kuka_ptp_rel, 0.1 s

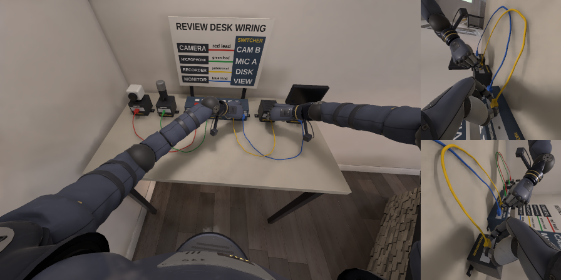R joints 92 37 -130 63 8 26 28, 708 -233 905, 69 4 -72, -6 100 0, 4, tips 16 34 123, 16 62 126, 6 45 63, -10 43 56, -22 42 51. L joints 52 7 -51 65 50 -43 -66, 700 -44 906, 68 0 -73, -2 100 -2, 5, tips 17 -34 124, 16 -62 125, 7 -45 62, -10 -43 56, -22 -42 51. Torso joints 723. Camera 117 8 1428, 62 7 -78, 11 -99 0

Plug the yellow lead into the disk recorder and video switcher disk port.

R: GRIP(0.0)
L: GRIP(0.0)
L: SET_thumb({thumb_x -1.1, thumb_y 1.3, thumb_z 0.8})
